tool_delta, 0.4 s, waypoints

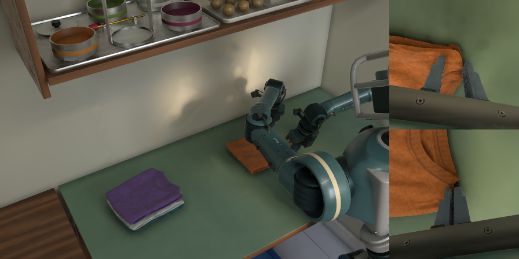R 331 1056 1271, -24 95 19, 86 11 51, 3. L 247 1044 1401, -7 99 11, 87 1 50, 29. Base. Camera 1075, -2 59 80, 100 4 0

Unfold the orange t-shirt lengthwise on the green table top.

R499502503499500500502 L499500507499500500500 B500500500
